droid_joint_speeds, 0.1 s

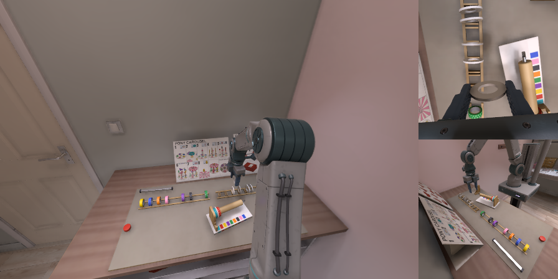R joints 21 23 11 107 -6 51 -101, 526 -101 171, 0 0 -100, -100 -6 0, 51. Torso joints 542. Base. Camera 13 134 739, 85 -16 -50, -18 -98 0

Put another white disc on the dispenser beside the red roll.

[0.43, -0.32, 0.04, 0.43, 0.06, -0.13, -0.84, 0.57, 0.000, 0.000, 0.000, 0.00]
